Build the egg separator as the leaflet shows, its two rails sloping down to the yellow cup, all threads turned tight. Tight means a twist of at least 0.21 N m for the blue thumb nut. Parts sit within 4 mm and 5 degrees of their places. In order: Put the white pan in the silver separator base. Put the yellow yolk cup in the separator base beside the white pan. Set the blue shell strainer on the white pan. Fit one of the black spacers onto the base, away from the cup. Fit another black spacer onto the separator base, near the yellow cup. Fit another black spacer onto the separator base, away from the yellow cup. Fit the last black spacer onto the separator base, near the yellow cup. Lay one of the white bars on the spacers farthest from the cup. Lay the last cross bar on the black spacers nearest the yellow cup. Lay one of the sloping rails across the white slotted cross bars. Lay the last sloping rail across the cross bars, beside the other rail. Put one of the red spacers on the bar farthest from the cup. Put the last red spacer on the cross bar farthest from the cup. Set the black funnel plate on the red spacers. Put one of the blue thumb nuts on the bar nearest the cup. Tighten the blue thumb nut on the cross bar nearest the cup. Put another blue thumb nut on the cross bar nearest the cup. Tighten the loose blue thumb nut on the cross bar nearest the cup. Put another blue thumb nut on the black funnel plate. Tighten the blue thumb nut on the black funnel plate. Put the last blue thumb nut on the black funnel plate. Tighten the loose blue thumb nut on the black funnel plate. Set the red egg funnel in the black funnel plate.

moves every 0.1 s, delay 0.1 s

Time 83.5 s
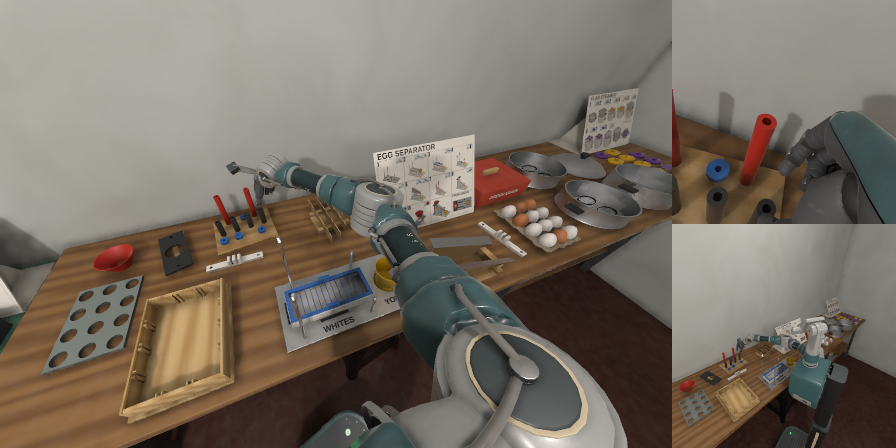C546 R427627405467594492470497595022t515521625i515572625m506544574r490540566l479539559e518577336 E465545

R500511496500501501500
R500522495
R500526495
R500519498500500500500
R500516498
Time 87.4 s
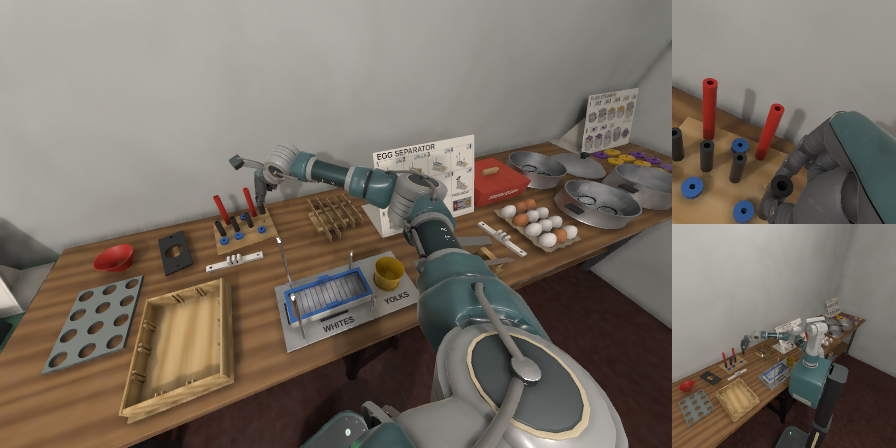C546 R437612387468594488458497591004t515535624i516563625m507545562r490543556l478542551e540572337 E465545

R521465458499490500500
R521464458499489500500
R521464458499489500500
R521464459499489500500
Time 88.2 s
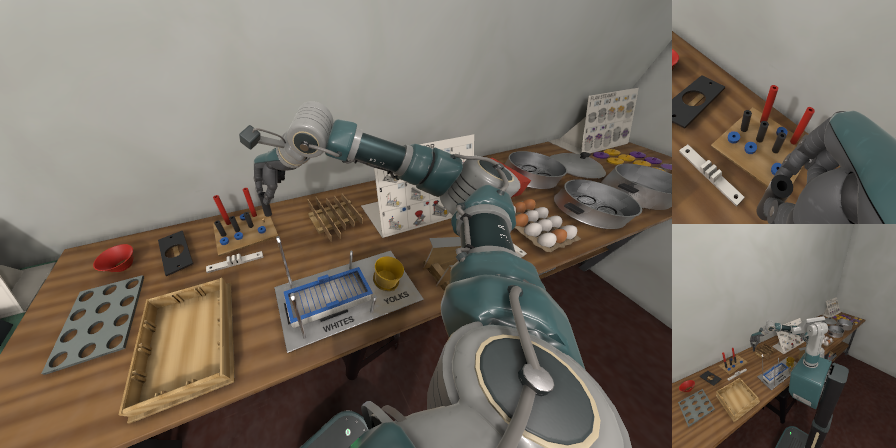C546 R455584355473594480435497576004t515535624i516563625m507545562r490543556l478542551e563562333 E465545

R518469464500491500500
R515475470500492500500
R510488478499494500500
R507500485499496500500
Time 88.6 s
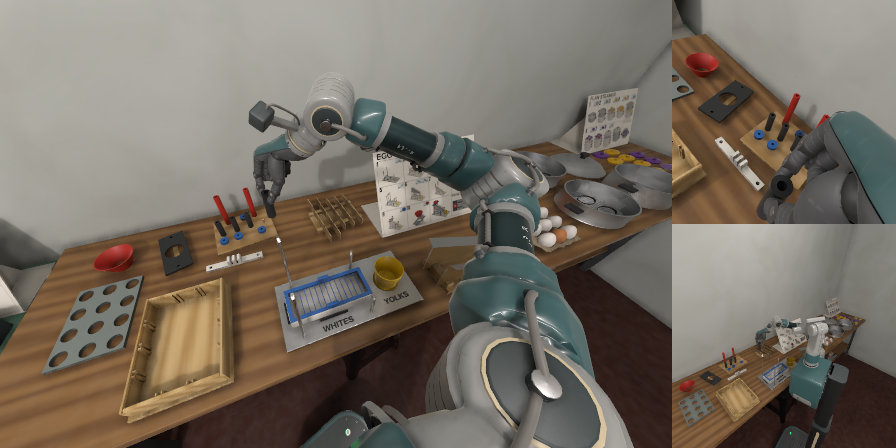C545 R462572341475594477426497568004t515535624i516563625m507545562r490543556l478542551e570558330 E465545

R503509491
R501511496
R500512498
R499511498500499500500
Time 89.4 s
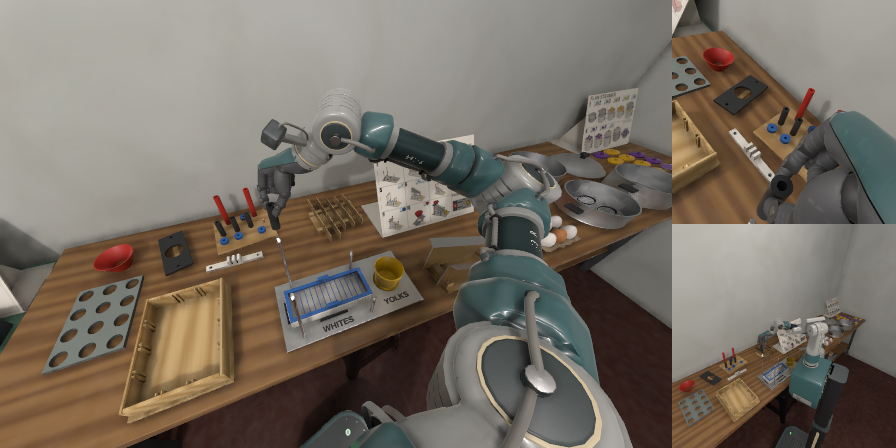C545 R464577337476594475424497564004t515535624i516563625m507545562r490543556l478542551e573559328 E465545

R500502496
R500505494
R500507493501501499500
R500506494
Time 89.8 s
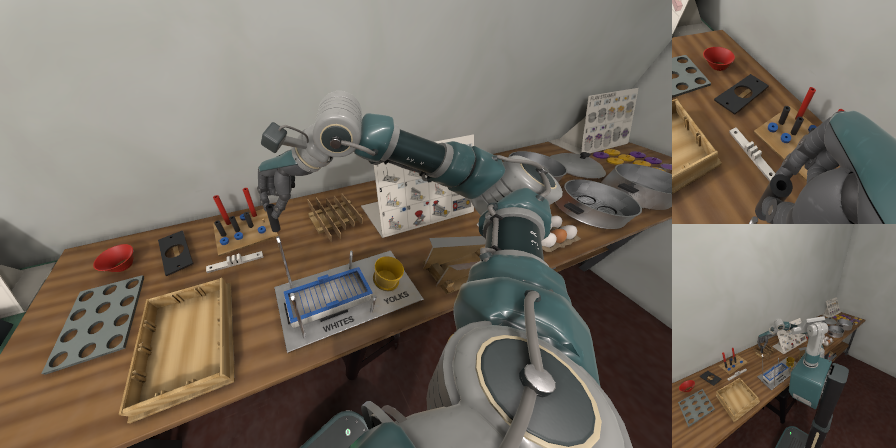C545 R464578336476594475424497564004t516535624i516563625m507545562r490543556l478542551e574559327 E465545

R500506493
R501505494
R501503495
R500501497
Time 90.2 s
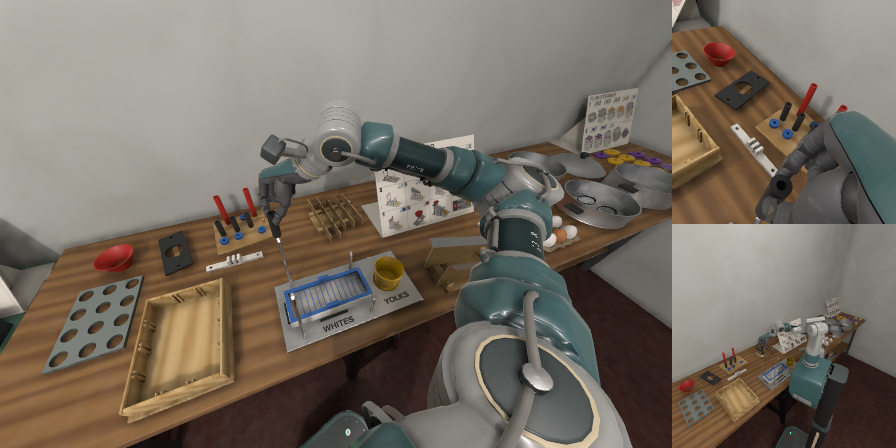C545 R465581334476594476424498565004t516535624i516563625m507545562r490543556l478542551e574560327 E465545

hold
hold
Rt501516494
hold
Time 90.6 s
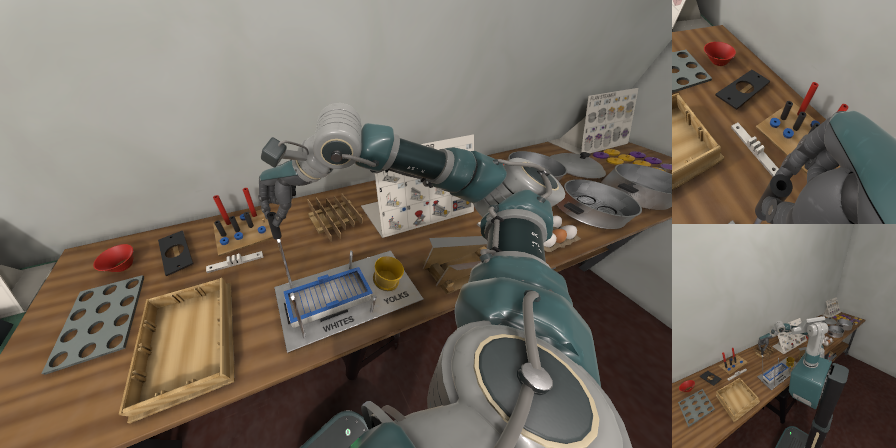C545 R465581334476594476424498565004t516535624i516563625m507545562r490543556l478542551e574560327 E465545

R500499498501500500500
R500500498
R500501499502500500500
R500503499
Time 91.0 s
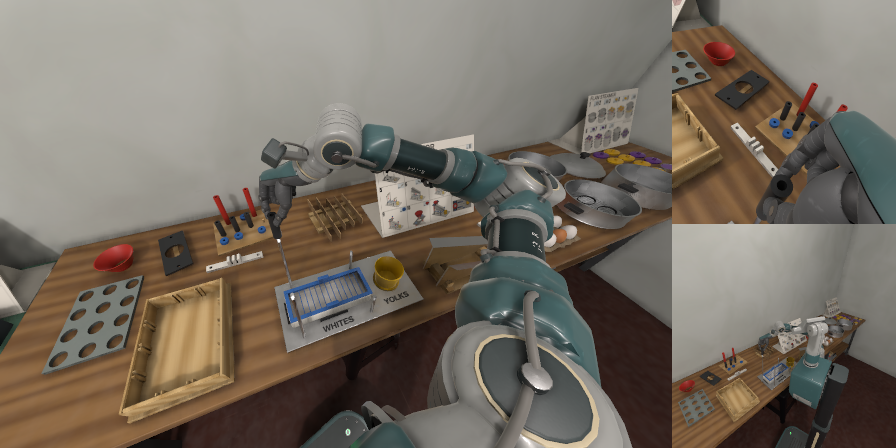C545 R465581334476594477424497565004t515535624i516563625m507545562r490543556l478542551e575560327 E465545

R500503498
R499502498
R499502498
R499503498
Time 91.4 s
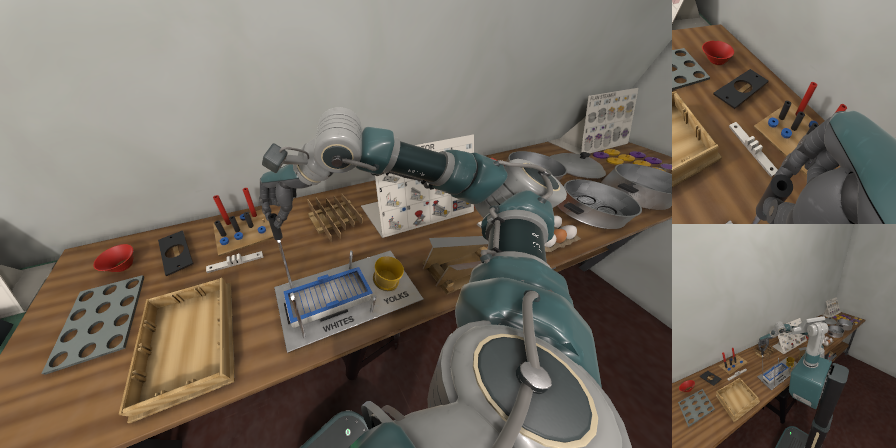C545 R465582334476595478424496565004t515535624i516563625m507545562r490543556l478542551e575560327 E465545

R500504498
R500504499
R500505499
R500505498
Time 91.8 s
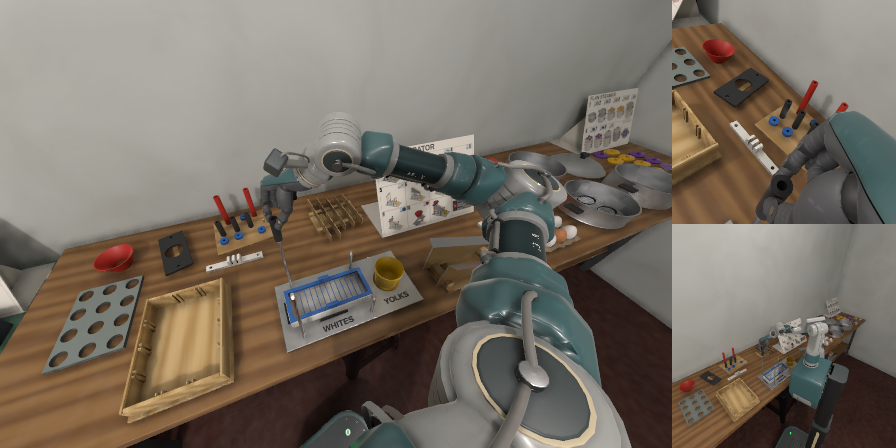C545 R465584334476595478424496565004t515535624i516563625m507545562r490543556l478542551e575561326 E465545

R500505498
R499505498
R499504498
R500499498
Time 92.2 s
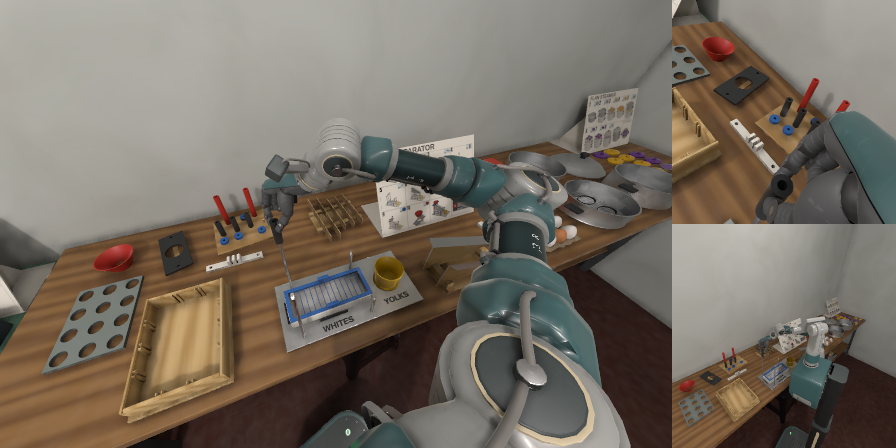C545 R465586334476595478424496565004t516535624i516563625m507545562r490543556l478542551e576561326 E465545

hold
hold
R499500498
hold
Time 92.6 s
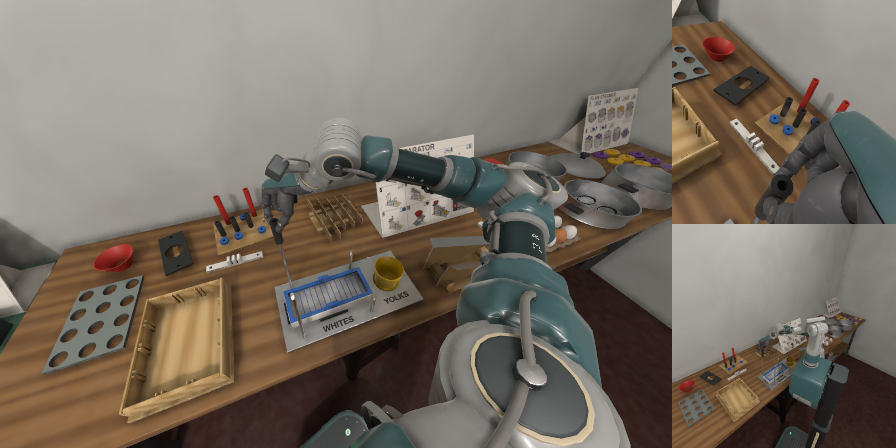C545 R465586334476595478424496565004t516535624i516563625m507545562r490543556l478542551e576561326 E465545

hold
hold
R499500498501499500500
R499500497502499499500
hold
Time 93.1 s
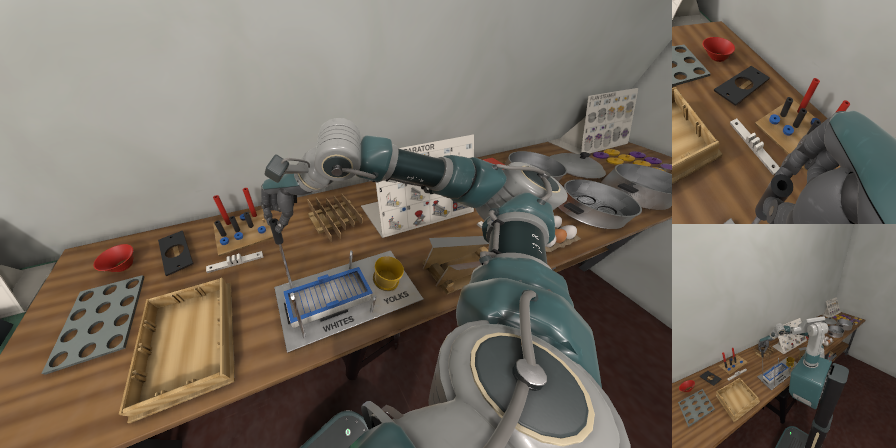C545 R465586334476595478424496565004t516535624i516563625m507545562r490543556l478542551e576561326 E465545

R500500497
R500501498
R501500499
R500500500t502515495i502483494
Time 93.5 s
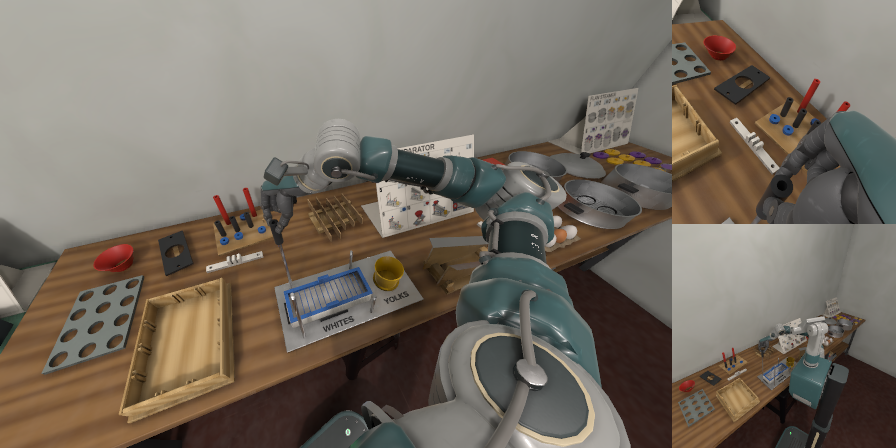C545 R465586334477595479423496564004t515535624i516563625m507545562r490543556l478542551e575561326 E465545

R499500500
R498500499
R498500498
R499501498
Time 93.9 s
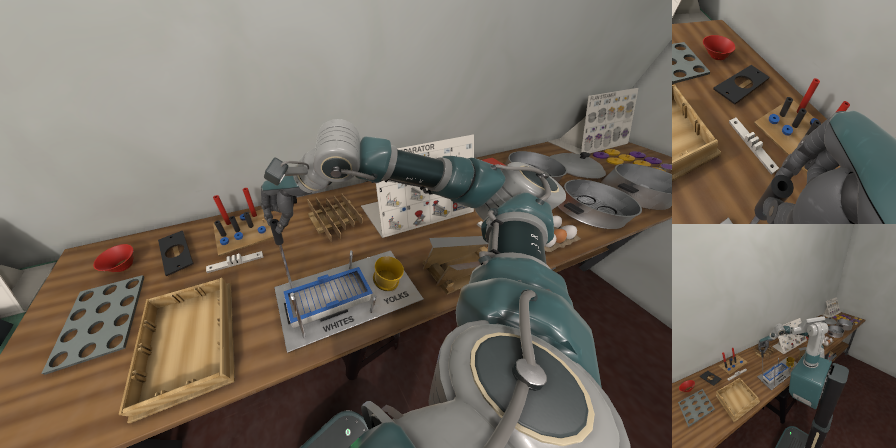C545 R465587334477595479423496564004t515535624i515563625m507545562r490543556l478542551e575562326 E465545

R500501497
R501501498
R500500498
hold
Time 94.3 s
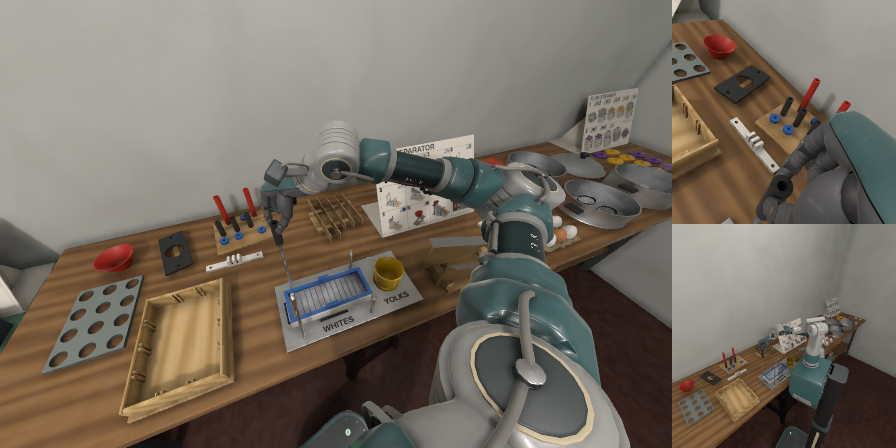C545 R465587334477595479423496564004t515535624i515563625m507545562r490543556l478542551e575562326 E465545

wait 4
R500500498
hold
hold
R499515499
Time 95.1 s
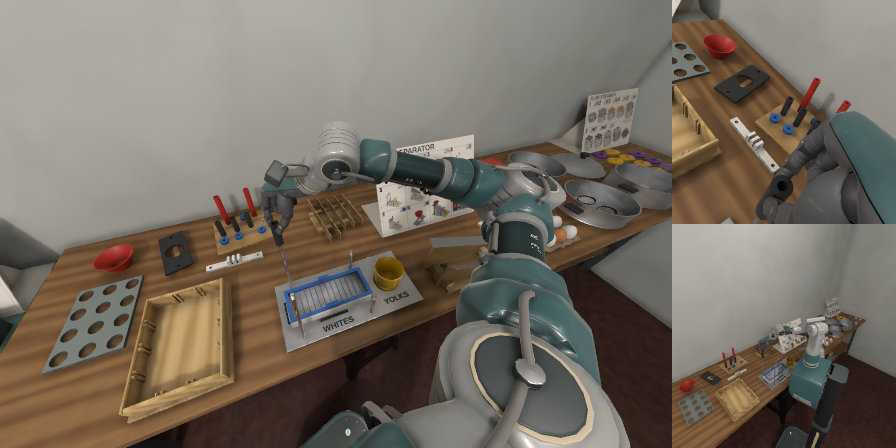C545 R465587334477595479423496564004t515535624i515563625m507545562r490543556l478542551e575562326 E465545

R499531499
R500540499499500499500
R500539499
R500539499
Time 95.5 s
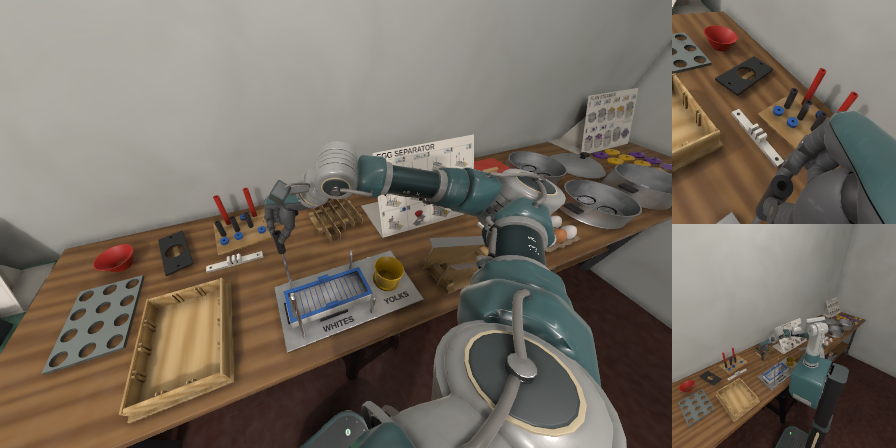C545 R465597334478595478423497564004t515535624i515563625m507545562r490543556l478542551e576564325 E465545

R500539499
R500538499501501500500
R500538498
R500539498
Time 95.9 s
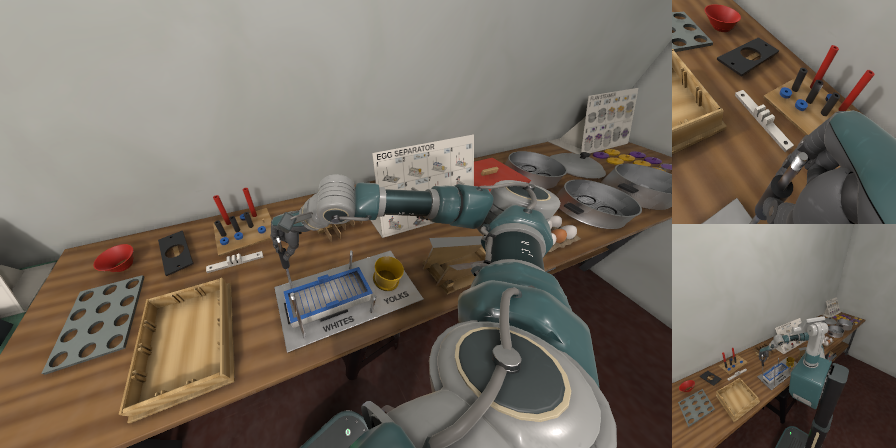C545 R465613334478595478423497564004t516535624i515563625m507545562r490543556l478542551e577569324 E465545

R500538499
R500534499
R500528498
R500522498
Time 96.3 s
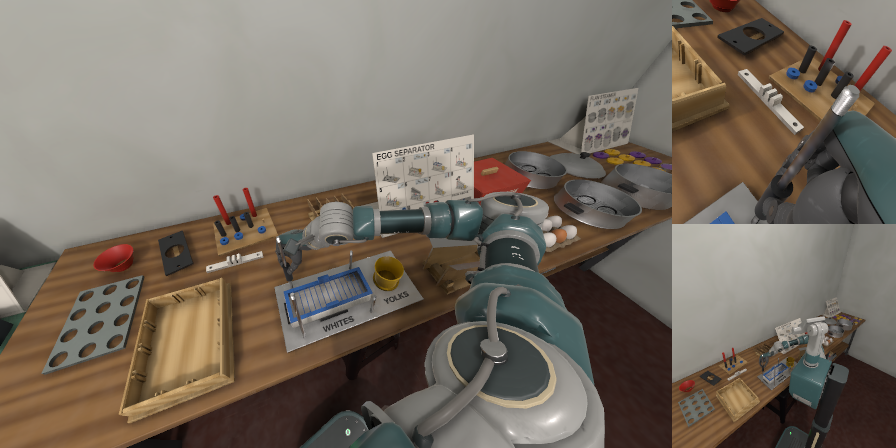C545 R465628334477595478424497565004t516535624i515563625m507545562r490543556l478542551e577574323 E465545

R500517499
R500513499
R500511499
R500510499e499499501
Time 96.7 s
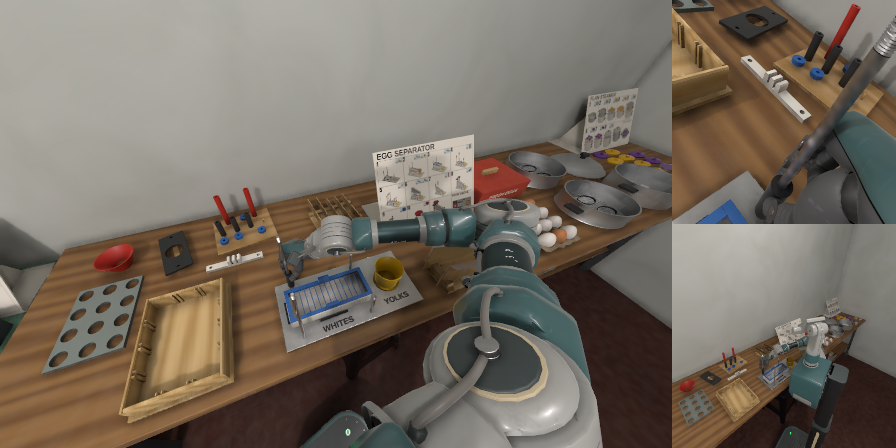C545 R465636334477595478424497565004t516535624i515563625m507545562r490543556l478542551e576577323 E465545

R500509499t500515495e499499501
R499505499
hold
hold
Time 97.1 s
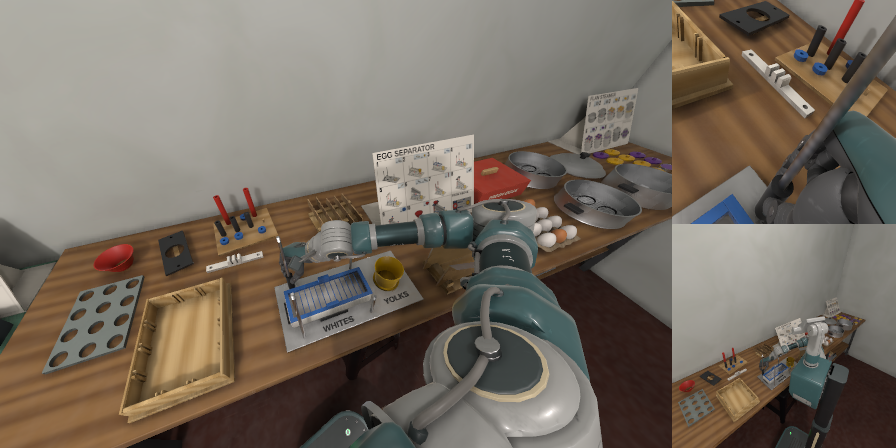C545 R465639334477595478424496565004t515534624i515563625m507545562r490543556l478542551e575577323 E465545

R500500499
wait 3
Rt500509497i501490497
Rt500502500i500498500
Rt500499500i500501500
Rt500499500i500501500
Rt500498500i500502500
Rt500498500i500502500
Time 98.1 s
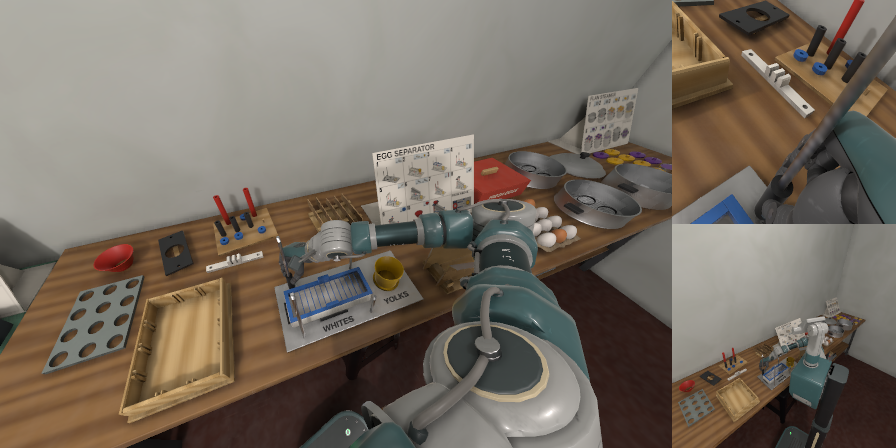C545 R465639334477595478424497565007t515532625i515564625m507545562r490543556l478542551e575577323 E465545

Rt500492500i500506500m500499503r500498502l500499502
Ri500505500m500499506r500499504l500499503
Ri500502500m500500507r500497504l501498505
Rm500500506r500499506l500499503
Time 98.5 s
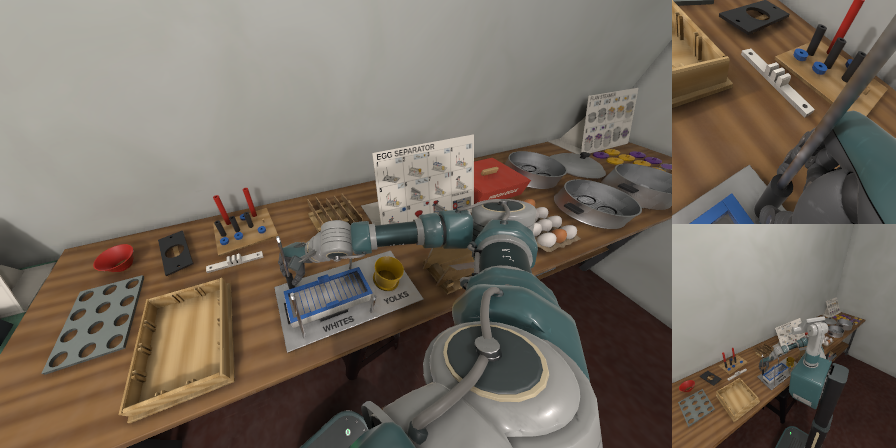C545 R465639334477595478424497565016t515526625i515569625m507544565r490542558l478541553e575577323 E465545

Rm500500506r500499503l500500503
Rm500499504r500500502l500500502
Rm499500502r500500502
R500498499m499500501l501500501
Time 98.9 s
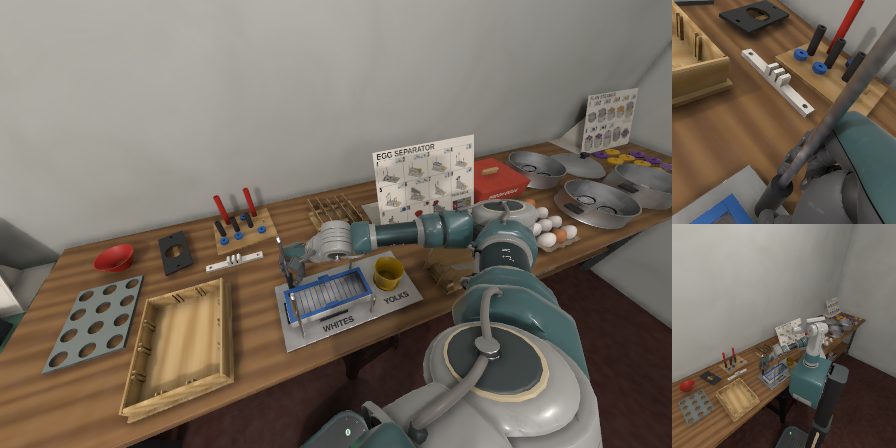C545 R465639334477595478424497565017t515524624i515569625m507543573r490540563l478540557e575577323 E465545

R502492500r500500502l501500501
R505477503m500500501r500500502
R506464505l500499501
R506458504
